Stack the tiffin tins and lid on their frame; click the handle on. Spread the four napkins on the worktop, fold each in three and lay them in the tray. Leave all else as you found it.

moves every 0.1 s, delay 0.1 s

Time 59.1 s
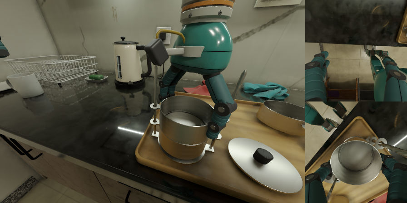C530 R517532291500600499447501585098t500441645i512556647m488557647e584457263 L431501293500600500596500471126t500575645i512426647m488426647e370436251 E518530

Ri500475500m500476500
Rt500514501i500488501m500488501
Rt500499500i500501500m500501500
Rt500498500i500502500m500502500
Rt500498500i500503500m500503500
Rt500497500i500503500m500503500
Rt500492500i500508500m500508500
Rt500488500i500512500m500512500
Rt500491500
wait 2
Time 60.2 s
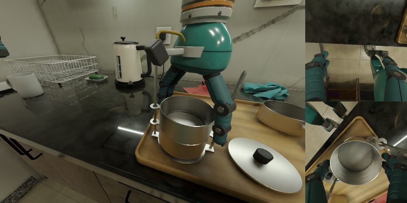C530 R518532291500600499447501585126t500428645i512570646m488571647e584457263 L431501294500600500596500471126t500575645i512426647m488426647e370436251 E518530

hold
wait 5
R500497500
R500492500
R500486500
R500481500
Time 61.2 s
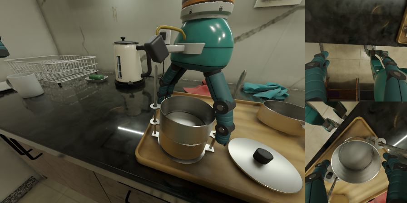C530 R518530291500600499447501585126t500427645i512572646m488572647e584456263 L431501294500600500596500471126t500575645i512426647m488426647e370436251 E518530

R500476500
R500471500
R500468500
R500467500
R500470500
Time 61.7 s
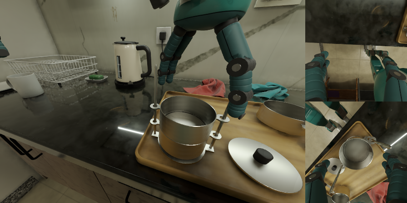C530 R518516291500600500447501585126t500427645i512572646m488572647e585449261 L431501294500600500596500471126t500575645i512426647m488426647e370436251 E518530

R500475500e499484496
R500481500
R500486500
R500492500
R500497500
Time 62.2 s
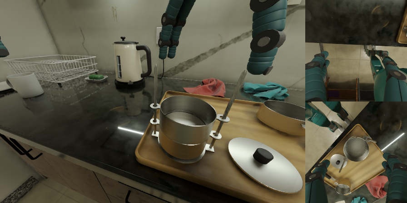C530 R518503291500600499447501585126t500427645i512572646m488572647e584441259 L431501294500600500596500471126t500575645i512426647m488426647e370436251 E518530

hold
hold
R503495502500498500500
R507490504500496500500
R512488505501494501500
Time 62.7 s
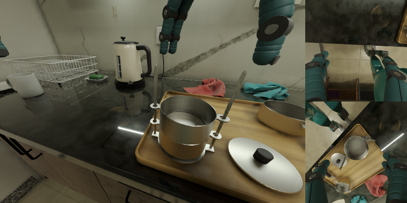C530 R519501292500600499446501584126t500427645i512572646m488572647e585441259 L431501294500600500596500471126t500575645i512426647m488426647e370436251 E518530

R516488506501492501500
R520492506500489500500
R522497505500487499500
R523501504500486499500
R523503504500486500500
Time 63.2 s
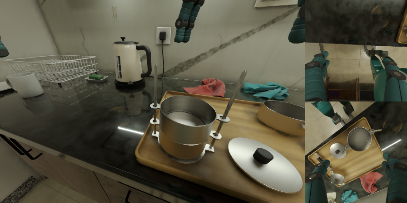C530 R527497295500600500432500574126t500427645i512572646m488572647e591441255 L431501294500600500596500471126t500575645i512426647m488426647e370436251 E518530

R524503504500486500500
R524503504499485500500
R524502503499485500500
R524503503500486500500e513502490
R523503504500486499500
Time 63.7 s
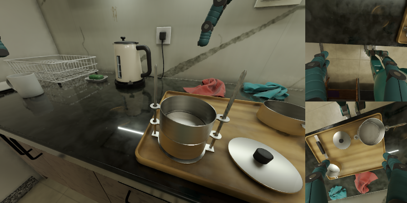C530 R542499297499600500413499549126t500427645i512572646m488572647e599445251 L431501294500600500596500471126t500575645i512426647m488426647e370436251 E518530

R523503504500485499500
R524503504500485500500
R524502504500486500500
R524502504500486500500
R524502504500485500500
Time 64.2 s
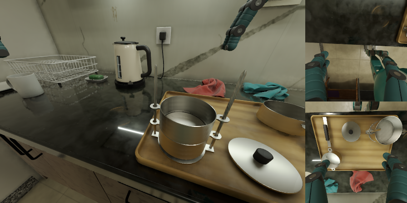C530 R555500299500600500403500524126t500427645i512572646m488572647e606447246 L431501294500600500596500471126t500575645i512426647m488426647e370436251 E518530

R523503503500485500500
R523504504500486499500
R524507505500486499500
R525511505500485500500
R526517505500485500500
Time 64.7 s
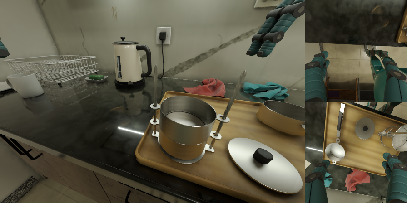C530 R567502301500600500400500499126t500427645i512572646m488572647e611450241 L431501294500600500596500471126t500575645i512426647m488426647e370436251 E518530

R527522506500485500500
R528524506500485500500e507510494
R528524506500486500500
R527524506500486499500
R527524507500485499500
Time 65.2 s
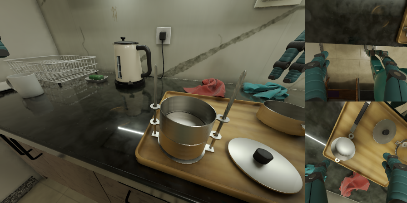C530 R583515305499600500405499468126t500427645i512572646m488572647e615456238 L431501293500600500596500471126t500575645i512426647m488426647e370436251 E518530

R526525506500486500500
R523527505501488500500
R515532503501492500500
R507536502500496500500
R502535501
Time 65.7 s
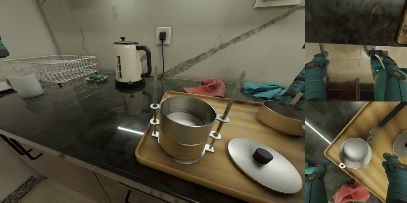C530 R595531308499600500414500449126t500427645i512572646m488572647e617464237 L431501293500600500596500471126t500575645i512426647m488426647e370436251 E518530

R500529501e498511503
R499522500
R499515500
R500509500
hold
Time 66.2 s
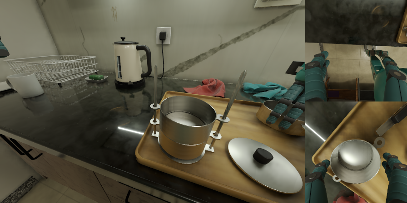C530 R595544308499600500414499448126t500427645i512572646m488572647e616471238 L431501294500600500596500471126t500575645i512426647m488426647e370436251 E518530

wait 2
Rt500506500i500495500m500495500
hold
Rt500506500i500495500m500495500
Rt500504500i500495500m500496500
Ri500495500m500496500
Rt500502500i500495500m500496500
Rt500503500i500495500m500496500
Rt500503500i500495500m500496500
Rt500503500i500495500m500496500
Rt500503500i500495500m500496500
Rt500502500i500500499m500496500
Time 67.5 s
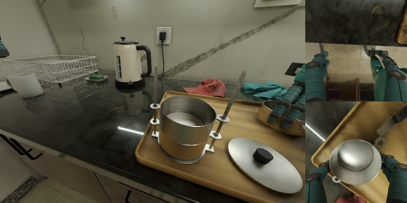C530 R595544308499600500414500448105t500438645i512558647m488560647e616471238 L431501294500600500596500471126t500575645i512426647m488426647e370436251 E518530

Rt500499500i500501500m500496500
Rt500501500i500499500m500501500
Rt500512502i500490502m500493501
Rt500525501i500481501m500484501
Rt500532500i500475500m500476500
Ri500475500m500476500
Rt500530499i500474500m500475500
hold
Rt500530499
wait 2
R500495500
R500489500
R500482500
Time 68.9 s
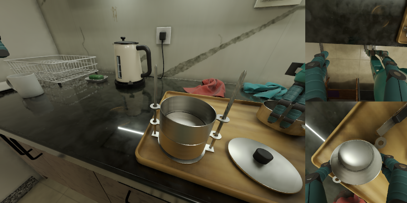C530 R595544308499600500414499448098t500442646i512557647m488557647e616471238 L431501294500600500596500471126t500575645i512426647m488426647e370436251 E518530

R499477500
R498471500
R497468499500501500500
R492469498500503500500
R486471497500506500500e499483500
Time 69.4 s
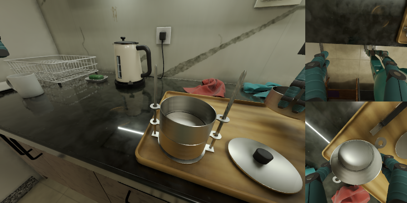C530 R594530308500600500414500449098t500442646i512557647m488557647e617465237 L431501294500600500596500471126t500575645i512426647m488426647e370436251 E518530

R480474495500508500500
R477476494500510500500
R475476495500510500500
R475476495500510500500
R475476494500510500500
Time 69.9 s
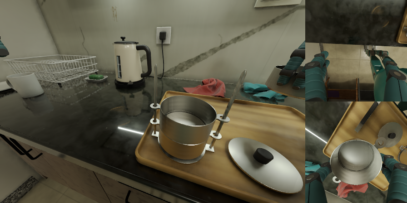C530 R583516305500600501407500463098t500442646i512557647m488557647e616457238 L431501294500600500596500471126t500575645i512426647m488426647e370436251 E518530

R475476494500510500500
R475476495500510500500
R475477495500510501500
R476478494500510501500e491485506
R476479495500511500500
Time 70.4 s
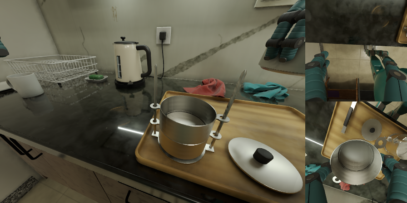C530 R570503302500600501402500481098t500442646i512557647m488557647e612451241 L431501294500600500596500471126t500575645i512426647m488426647e370436251 E518530

R478484495500511500500
R480490495499511500500
R482494496500512500500
R483497497500512501500
R483498497500512501500
